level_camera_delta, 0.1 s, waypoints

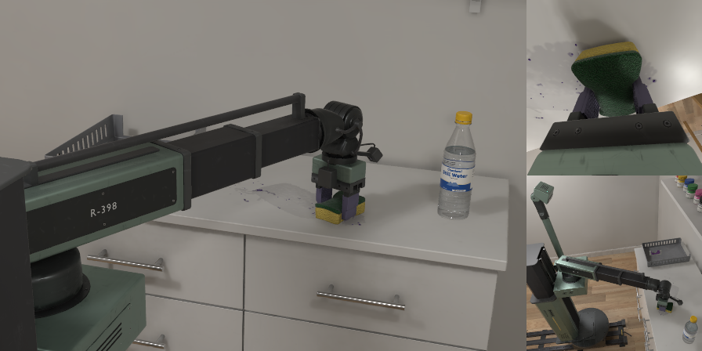R 163 628 1521, 0 100 0, 76 -1 -65, 50. Base. Camera 646, 1 35 94, 100 -2 0

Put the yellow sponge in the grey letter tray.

R487501519501486500498 B500500500
